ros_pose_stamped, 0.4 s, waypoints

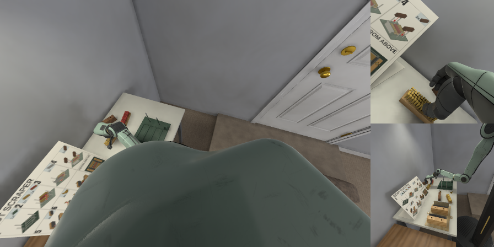R 655 241 91, 24 14 -96, 72 63 28, 50, tips 20 21 148, 27 90 150, 5 90 150, -16 92 145. Base. Camera 84 -35 890, 39 -26 -89, -55 -83 0
pose: {position: {x: 0.6553, y: 0.2411, z: 0.0907}, orientation: {x: 0.412, y: 0.900, z: 0.116, w: 0.082}}
gripper: {position: 0.0498}
thumb: {thumb_x: 0.0196, thumb_y: 0.0213, thumb_z: 0.1485}
index: {index_x: 0.0271, index_y: 0.0901, index_z: 0.1497}
middle: {middle_x: 0.0053, middle_y: 0.0904, middle_z: 0.1499}
ring: {ring_x: -0.0161, ring_y: 0.0915, ring_z: 0.1455}
base: {forward: 0.0000, left: 0.0000, turn_left: 0.000}

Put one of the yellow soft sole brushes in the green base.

pose: {position: {x: 0.6582, y: 0.2364, z: 0.0570}, orientation: {x: 0.413, y: 0.900, z: 0.114, w: 0.082}}
gripper: {position: 0.0494}
thumb: {thumb_x: 0.0196, thumb_y: 0.0223, thumb_z: 0.1484}
index: {index_x: 0.0270, index_y: 0.0902, index_z: 0.1496}
middle: {middle_x: 0.0053, middle_y: 0.0893, middle_z: 0.1499}
ring: {ring_x: -0.0161, ring_y: 0.0904, ring_z: 0.1455}
